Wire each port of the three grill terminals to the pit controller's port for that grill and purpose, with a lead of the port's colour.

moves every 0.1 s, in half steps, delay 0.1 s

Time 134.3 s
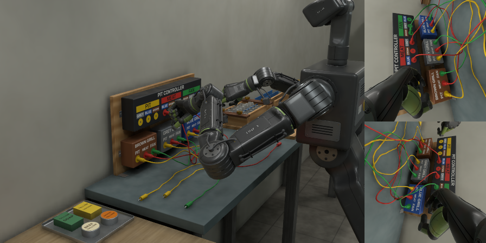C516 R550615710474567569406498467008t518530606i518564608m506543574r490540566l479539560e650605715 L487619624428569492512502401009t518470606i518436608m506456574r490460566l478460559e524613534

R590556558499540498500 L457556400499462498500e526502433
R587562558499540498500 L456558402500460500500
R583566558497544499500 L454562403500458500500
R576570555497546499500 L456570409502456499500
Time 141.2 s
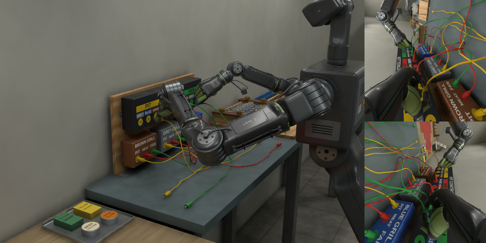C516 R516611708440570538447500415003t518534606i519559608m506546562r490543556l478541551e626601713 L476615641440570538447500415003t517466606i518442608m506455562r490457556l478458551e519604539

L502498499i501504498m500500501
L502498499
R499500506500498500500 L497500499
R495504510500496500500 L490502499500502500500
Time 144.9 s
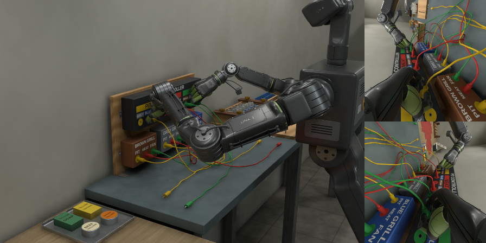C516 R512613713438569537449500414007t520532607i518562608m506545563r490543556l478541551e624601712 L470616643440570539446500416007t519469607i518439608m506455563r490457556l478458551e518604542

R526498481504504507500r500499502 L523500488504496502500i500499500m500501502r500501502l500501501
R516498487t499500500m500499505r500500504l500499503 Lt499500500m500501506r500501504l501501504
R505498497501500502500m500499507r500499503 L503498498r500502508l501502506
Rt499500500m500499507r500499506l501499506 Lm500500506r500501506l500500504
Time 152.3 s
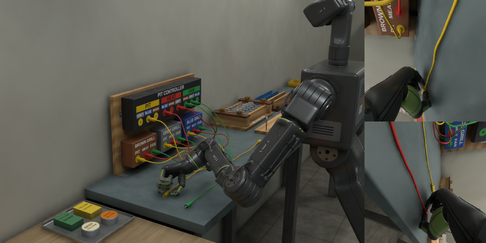C516 R609663713536571560414500552002t518534605i519559607m506544571r491540563l479539557e681612704 L485666582468571437590501456002t517466605i518441607m507457572r490460564l479461557e541631528

R502490499t501509496m500500497 L502494496i502509496m500500497r500500497
R502480499t501510495i502490495m500500497r499500497l500500498 L502482496t501491497i502510496m500500497r500500497l500500498
R497456499t501507497i501493497m500500497l500500498 L501462497t501492497i502508496m500500497r500500497l500500498
R486434500501496502500t501504498i501495498m500500497r500501497l500500498 L503444501500502500500t501495498i501505498m500500497l500500498
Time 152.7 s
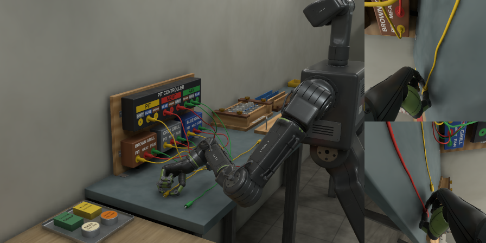C516 R609660713536571560414500552002t517534606i518559608m507544567r490540559l479539554e681611705 L485663582469571437590500456002t517466606i519441608m507457568r490460560l479460554e540630528

R458420508502484499500m500500497r500501498l500501498 L505422504500516500500t500496498m500500497r500499497l500499498
R428412513502474499500 L505404508500530500500
R412410507501468502500t500505498m500501498r499501499 L506400513498538501500m500499498
R406414491501466502500t500506497i501494497l500501499e439502520 L506404520498542501500t501496498r499499499l500499499e470454472
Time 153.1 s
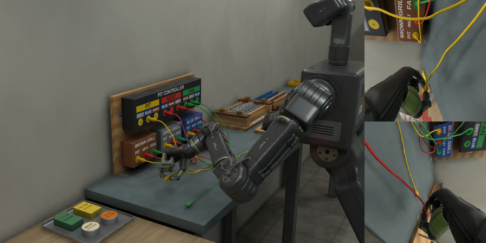C516 R598642715528571565408500539002t518534606i518558608m507544564r490541557l479540552e674609709 L485646584459571442582500443002t517466606i519441608m507457564r491459557l479459552e536624523

R408418471500462500500t500507497i501493497r500501499e425510517 L507412526500544500500m500499499
R411424455500460500500t501508496i502492496r500502499l500501499 L506424532500544500500t501495498m500499499r499499499
R415432438501460502500t501509495i502491495 L505434537500544500500t500494497i500506496r500498499
R421440425501460502500t501510495i502490495 L504442543500544500500t501493497i501507496
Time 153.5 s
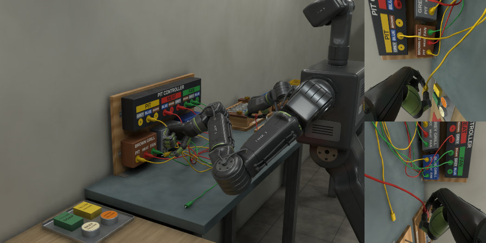C516 R577625708508571570401500511003t518534606i519558608m507545563r490543556l478541551e655613711 L485628592442570459558500419003t518466606i519441608m507455563r490458556l478459551e530615520

R428448411498458501500t501509496i501492496 L502450547500544500500t501492496i501508495
R429456405498458501500t500505497i500495497 L500458548500544500500t501491495i502509495
R418464417501462502500t500504498i500496498 L497464547500546500500t501490495
R404472433501464502500t500505498 L494470549500546500500
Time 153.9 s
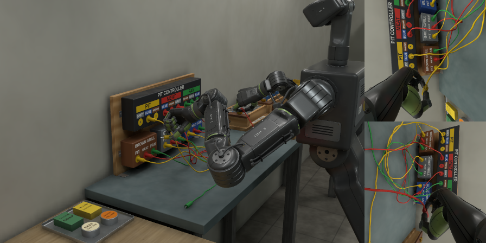C516 R559615689486571569402500480003t518534606i519558608m507545563r490543556l478541551e632615708 L485618603432570480528500404003t518466606i519441608m507455563r490457556l478459551e527610520

R393476445498464501500t501506497i501494497 L490478551500544500500i501510495
R389480453498464501500t501507497i501493496 L488484551500544500500
R385486458498462501500t501508496i501492496 L482488550500546500500
R383490463499460503500t501509495i502491495 L477492548500546500500
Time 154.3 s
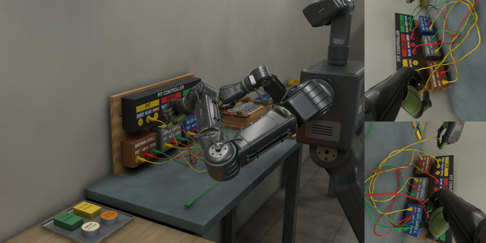C516 R534610677468571563411501454003t518534606i518558608m507545563r490543556l478541551e615612702 L482613615429570504494500400003t518466606i518441608m507455563r490457556l478459551e524606522

R382494472499456503500t501510495 L471496547500544500500
R384500482498454501500 L466500543500544500500
R399504499498456501500 L466504536500540500500
R421508511498462504500i501490494 L468504528501532502500
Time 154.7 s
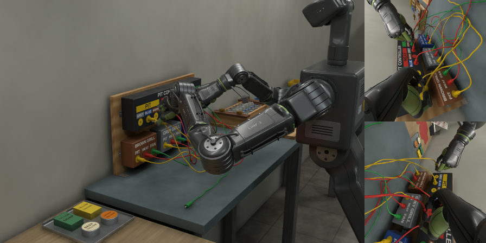C516 R510609671452571552428502431003t518534606i519558608m507545563r490543556l478541551e606608699 L476613625434571524465500406003t518466606i518441608m507455563r490457556l478459551e521604526

R449508516498472504500 L477504520501524502500
R471506518498480504500 L485502514500516500500t500494497i501507496
R490502514 L494500506500508500500t500496498i501504497
Rt501509496i502492495 L501498502
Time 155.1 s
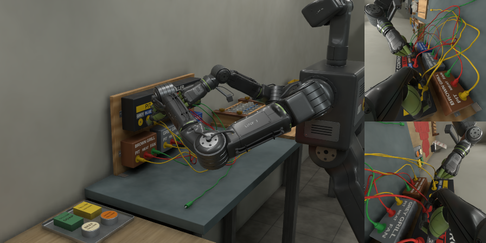C516 R495611672440571538447500415003t518534606i518558608m507545563r490543556l478541551e601604698 L469615631440571537448500415003t518466606i518441608m507455563r490457556l478459551e519603532

Rt501505498i501495497
R504500502500500500500t501504498i501496498
hold
hold
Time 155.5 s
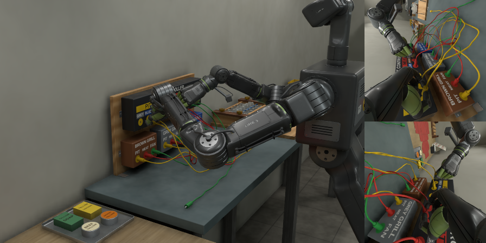C516 R495611672440570537447500415003t518534606i518558608m507545563r490543556l478541551e601605698 L469615630440571538447500415003t518466606i518441607m507455563r490457556l478459551e519603532

hold
hold
L506496501
hold
R504498502
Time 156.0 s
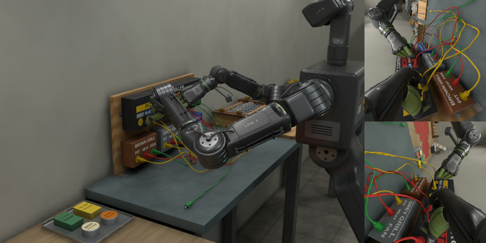C516 R495611673440571537447500415003t518534606i519558608m507545563r490543556l478541551e602605698 L470615631440571538447500415003t518466606i518441607m507455563r490457556l478459551e519603532

hold
hold
hold
R500500504500498500500 L496500500500502500500
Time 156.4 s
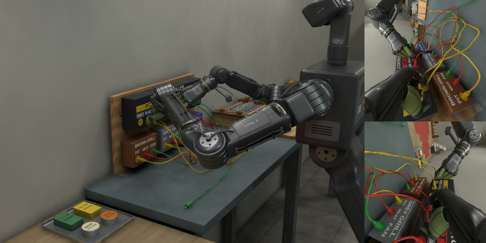C516 R495611673440571537447500415003t518534606i519558608m507545563r490543556l478541551e602605698 L470615631440571538447500415003t518466606i518441607m507455563r490457556l478459551e519603532

R499502510 L489502502500504500500
R497504514500498500500 L485504503500504500500
R497504514 L485504503499504503500
R497502509500498500500 L489502502
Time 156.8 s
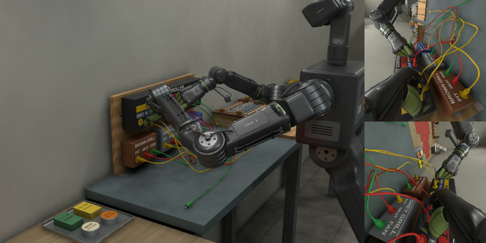C516 R494613675439571537448500414003t518534606i519558608m507545563r490543556l478541551e602604698 L466616631441570539445500417003t518466606i518441607m507455563r490457556l478459551e519603535

R499498506 L495498503500500500500
R498496504 L498496504
R496496505 L498496504
R498496504 L498494504
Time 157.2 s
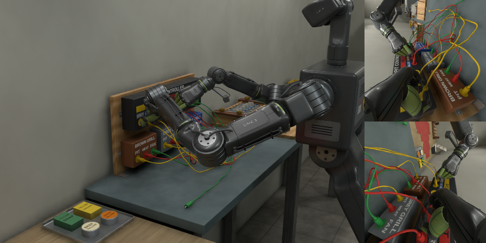C516 R493613676439571536449500414003t518534606i519558608m507545563r490543556l478541551e601604698 L465616632441570539445500417003t518466606i518441607m507455563r490457556l478459551e519603536

R498494504 L498494504
hold
Rt500505498i501495497 Lt499496498i501505498
Rt500506498i501494497
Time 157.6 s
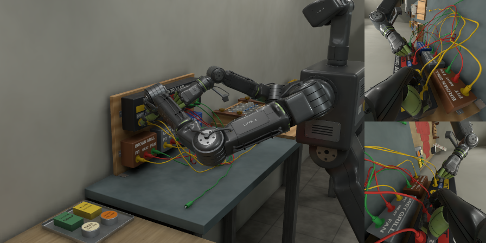C516 R493612677439571536449500414003t518534606i519558608m507545563r490543556l478541551e601603698 L464616632441570539445500417003t518466606i518441607m507455563r490457556l478459551e518603537

Rt500507497i501493496 Lt499495498i501506498
Rt500508497i501492496 Lt499494497i501507497
Rt500509496i501491495 Lt500493497
Rt500510495 Lt500492497i501508496
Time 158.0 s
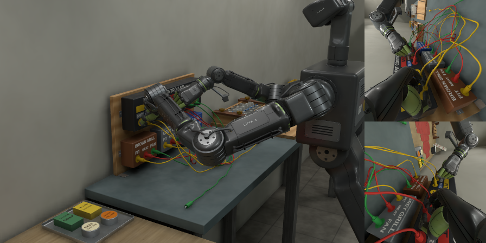C516 R493612677439571536449500414003t518534606i518558608m507545563r490543556l478541551e600603698 L464616632441570539445500417003t517466606i519441608m507455563r490457556l478459551e518603537

Lt500491496i501509495
Rt501516492i503485491 L498496501t501485492i503515491m500500501r500500501
R499498503t502523486i505479485 Lt503478486i505521485
R497498507t502523485 L496498505t503477486
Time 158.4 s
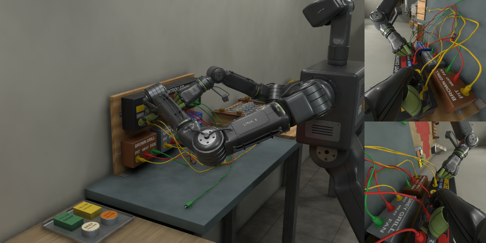C516 R492612677439571536449500414002t518534606i519558608m507545563r490543556l478541551e600603697 L464616632441570539445500417003t518466606i519441607m507455563r490457557l478459551e518603537

R495498508t502524485i505478484 L494498506t503476485i505522484r500500499
R494498509 L492498505i505522485m500500499
R490500511 L488498508
R489500512 L488498508
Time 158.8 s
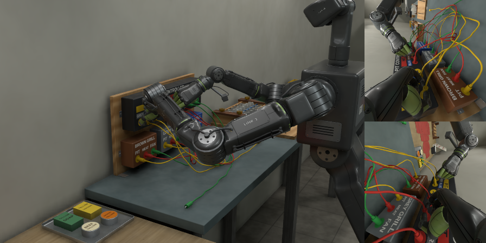C516 R492612677439571536449500414002t519534607i518558608m507545563r490543556l478541551e600603697 L463616633441571539444500417003t519466607i518441607m507455563r490457556l478459551e518602539

R489498512 L487498506
R490500514 L487498506
L487500506
hold
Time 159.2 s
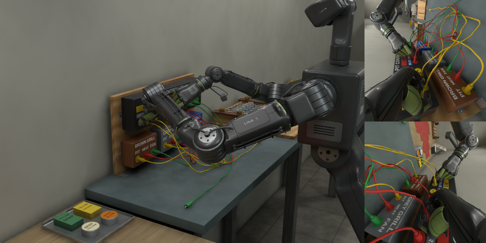C516 R491612677439571535450500414002t520534607i518558608m507545563r490543556l478541551e599602697 L463615633441570540444500417002t520466607i518441608m507455562r490457556l478459551e518602540

hold
R498500508t500513493i503488493 L497500502t499487493i502512493
R505502504t499500500i500499500 L503502498t499500500i500501500
R506502501t500497500i498502500 Lt500502500i500498500
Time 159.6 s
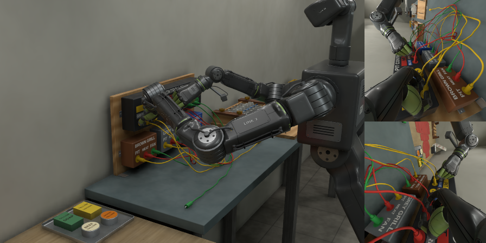C516 R491612678439571536449500414002t520535606i523558608m507545563r490543556l478541551e600603697 L463616633441570540445500417003t520466607i518441608m507455562r490457556l478459551e518603539

R506500498t500496501i495503500 L505498497t501503500i500497500
R513498494502502503500t501497500 L515498493501498502500t501503500
R521500489504502507500 L524500489502496503500
R523500488504502507500 L528500489502496503500t499500500
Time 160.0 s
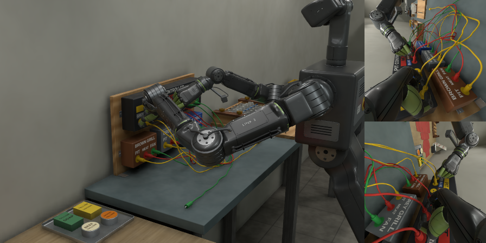C516 R493613677438569538448500414007t520531606i518561608m507545563r490543556l478541551e602605698 L464617632440569539446500416007t520469607i518439608m507455562r490457556l478459551e519604535

R521500489504502507500t499500500i500501500m500499504r500498503l500500502 L527498490502496503500i500499500m500501505r500502504l500500503
Rt498501500m500499507r500497504l500499503 L516500495t498500500m500501506r500501504l500501503
Rm500498507r500498506l501498506 Lt498500500m500500506r500502507l501502506
Rm500500506 Lm499500506l500501504
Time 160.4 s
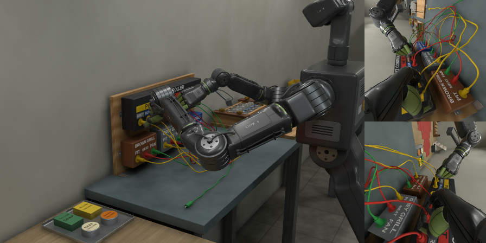C516 R495613675436566540447500415006t519531606i518562608m507543569r490540560l478540554e604606699 L468617630438568539448500415007t519469607i518438608m507456568r490459560l478460554e520605532

Rt499500500m500500505r500500502l500500503 Lm499500505r500500503l500500503
R504496500r500500502l500500502 Lm500501504r500500502l500500502
R506496498r500500502 Lm500500502r500500502
R504498500t500505500i501495500r500500504l501499502 Lt499495500i500505500m500500502r500501503l501501502
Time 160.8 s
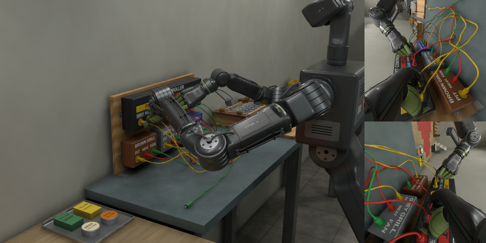C516 R495613675436566540447500415006t518532606i518562608m507543574r490540563l478539558e604606699 L468617630438568539447500415007t518469607i518437608m506457573r490459564l478460558e520605532

L500496500m500500501
R501500502i501495500 Lt500496500i500505500r500500501
Ri500495500 Li500505500
R501496502i500495500 L501496502i501505500
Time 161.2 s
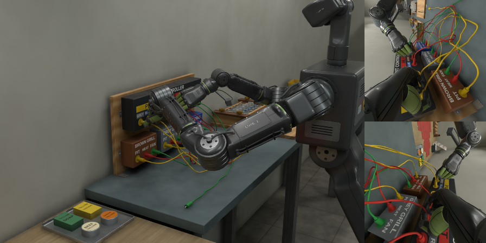C516 R495613676436566540447500415000t518536607i519557608m507543574r490540566l479539559e604606699 L467617630438568538447500415000t517464607i518442608m506457574r490460566l479461559e520605532

R500494500t499496500i500495500 L500496504t500504500i501505500
R497494502t500501499i501497498r500500499 L499496506t500501499i500502499
R494496506t500505497i501494496m500500497r500500497l500501498 L494496506t500496498i500504498m500500499r500500498l500500499
R492498510t501509496i502493495l501500497 L492496505t500492497i501506496m500500497r500500497l500500497
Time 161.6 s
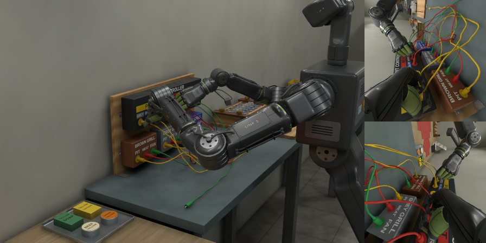C516 R494613676436566540447500415000t518535606i519554608m507543574r490540565l479539559e603606698 L467616631438569539447500415000t518465606i519446608m506457574r490460566l479461559e520604534

R490498511m500500497r500500497l501500497 L487496506t500492497i501507496
R487498513m500500497r500500497l501501497 L484498508m500500497r500500497
R484500515500502500500m500500497r500500497l501500498 L480498510m500500497r500500497l501499498
R483502518m500500497r500500497l500500498 L476500511m500500497l501499498
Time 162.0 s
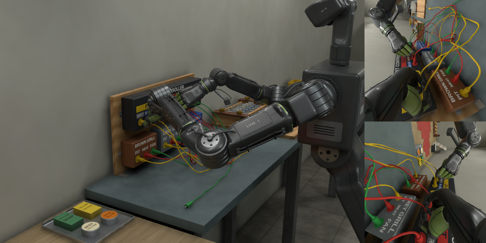C516 R494612676436566539448500415000t520536605i521553608m507543570r490540562l479540555e602605698 L466616631438569539447500415000t519465606i519446607m506456571r490460563l479461556e519604535

R480502520m500500497r500500497l500500498 L473500513m500500497r500500497l501499498
R478502521 L473500513m500500497l500500498
Rm500500497r500501497l500501498 Lm500500497r500500497l500500498
hold
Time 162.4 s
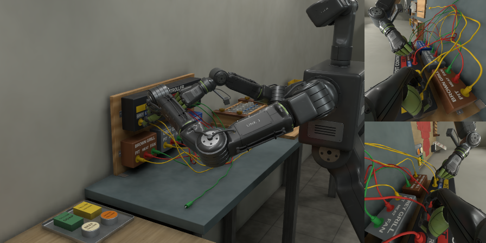C516 R493612676437566539447500415000t520536605i522554607m507543566r490540558l479540553e601605697 L465616632438569539447500415000t520465606i519446606m507456566r491460559l479460553e519604537

Lm500500497r499499498l500499498
Rm500501498r500501499l500501499
hold
R489502516t498506498i499493497m500501500 Lm500499499r500499499l500499499
R503502505t497502500i498498499m500499504r500500503l501499503
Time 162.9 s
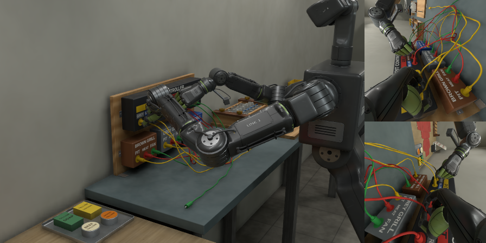C516 R493612676437566539447500415000t521536604i522554607m507544563r490542557l478541551e601605697 L465616632438569539447500415000t520465605i519446606m507456564r490459557l479459552e519604537

R509502499t498497501i498505500m500499509r500499508l501498507
R506500498t498495502i498508501m499500509 Lr500498499
R504500500t499495502i498509501
R503502501t499497501i498505501m500500503r500500502l500500502
